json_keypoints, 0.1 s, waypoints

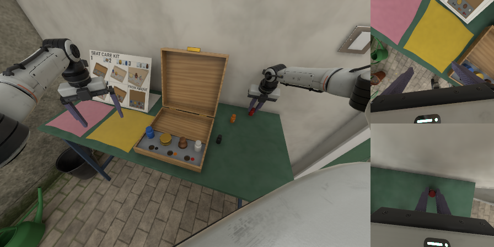R 526 -628 38, 20 -18 -96, -67 -74 0, 22. L 648 115 149, 0 0 -100, 0 -100 0, 128. Base. Head -24 46. Camera 143 -33 536, 63 -28 -72, -41 -91 0
{"right": {"points": [501.1, -606.4, 153.1, 539.9, -612.6, 37.8, 511.4, -644.0, 37.7]}, "left": {"points": [647.9, 115.5, 269.2, 647.8, 41.4, 149.2, 647.8, 189.4, 149.2]}, "base": [0.0, 0.0, 0.000], "head": [-0.419, 0.804]}

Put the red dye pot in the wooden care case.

{"right": {"points": [500.9, -604.6, 152.7, 538.0, -614.1, 37.6, 513.4, -641.1, 37.7]}, "left": {"points": [648.1, 116.0, 269.5, 648.2, 41.9, 149.5, 648.2, 189.9, 149.4]}, "base": [-0.2, 0.1, 0.000], "head": [-0.413, 0.803]}
